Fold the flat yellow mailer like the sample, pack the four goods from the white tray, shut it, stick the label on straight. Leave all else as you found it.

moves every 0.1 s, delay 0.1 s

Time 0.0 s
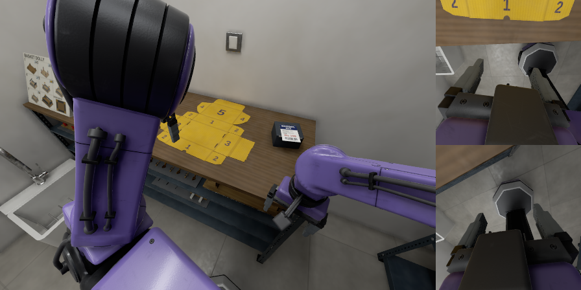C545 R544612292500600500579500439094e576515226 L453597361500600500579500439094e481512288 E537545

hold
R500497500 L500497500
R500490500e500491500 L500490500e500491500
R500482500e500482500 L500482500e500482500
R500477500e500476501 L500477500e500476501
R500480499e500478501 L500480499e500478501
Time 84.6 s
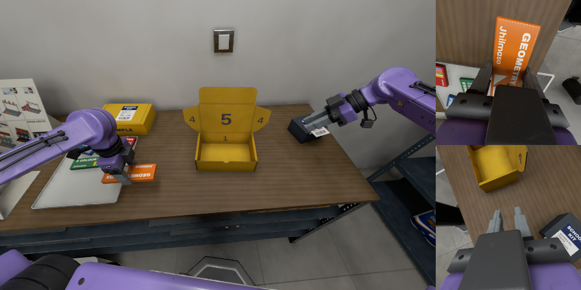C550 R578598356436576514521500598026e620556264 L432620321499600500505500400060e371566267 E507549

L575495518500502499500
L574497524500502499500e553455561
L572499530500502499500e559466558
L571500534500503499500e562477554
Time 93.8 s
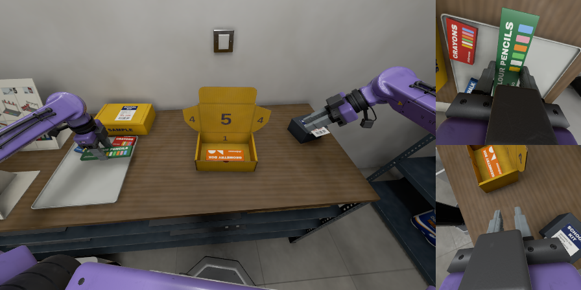C550 R577598355436575513521500598026e620556264 L397626348499600500509500400049e371568269 E507549

L575488498
L575488498500502499500
L575488499500502499500
L575489499500502499500
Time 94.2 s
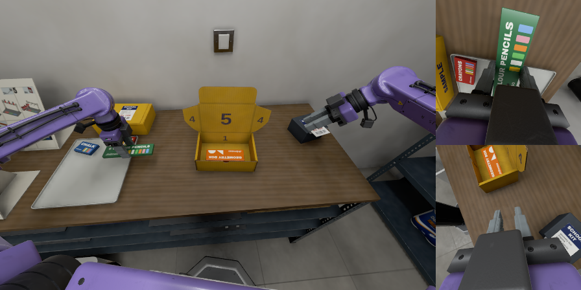C550 R577598355436575514521500598026e620556264 L420622347499600500507500400049e376561278 E507549

L575490500500503500500e531476536
L575492502e536478538
L575494504500503500500e540480539
L575496506e546481539
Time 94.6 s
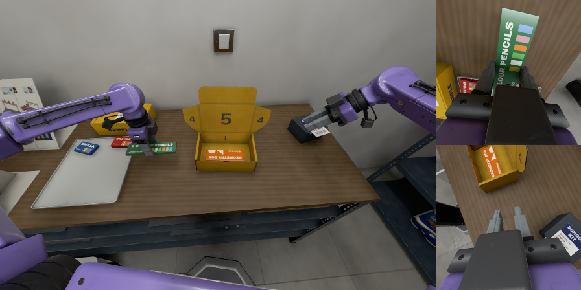C550 R577598355436575514521500598026e620556264 L443619347499600500504500400049e387553289 E507549

L575498508500502499500e550484538
L575500509500502499500e554488536
L575502511500502499500e557492534
L576503512501503499500e560495531
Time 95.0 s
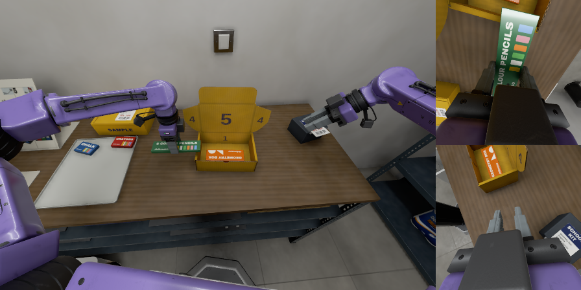C550 R577598355436575514521500598026e620556264 L466618349499600499502499400049e403549301 E507549

L576503512e563498528
L575503512501503499500e565501524
L574502512e566505520
L567502511500502499500e562508516
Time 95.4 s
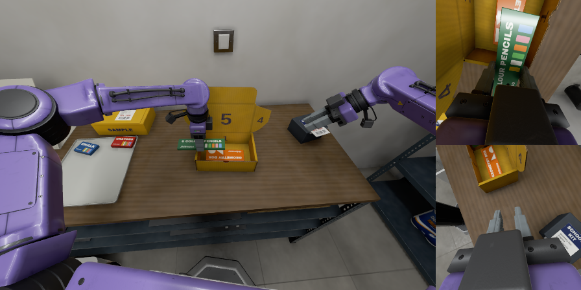C550 R577598355436575514521500598026e620556264 L489619353499600499499499400049e423548309 E507549

L558502510e554509511
L539501507501501499500
L521501504
hold
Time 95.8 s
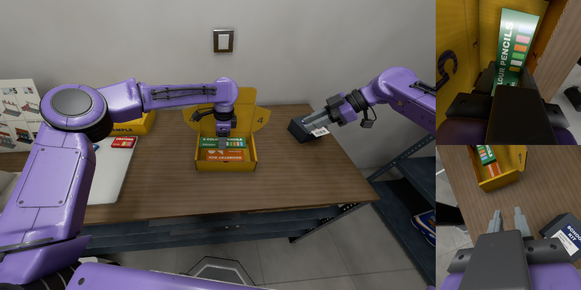C550 R577598355436575514521500598026e620556264 L506620355499600499498499400049e437551311 E507549

hold
hold
hold
L501522501
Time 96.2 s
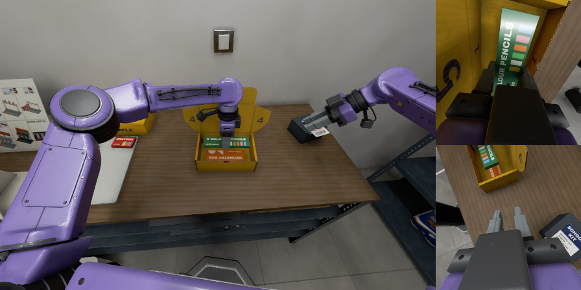C550 R577598355436575514521500598026e620556264 L508620356500600500498500400049e438551312 E507549

L501543501
L500554501e504527508
L500548502
L500534502
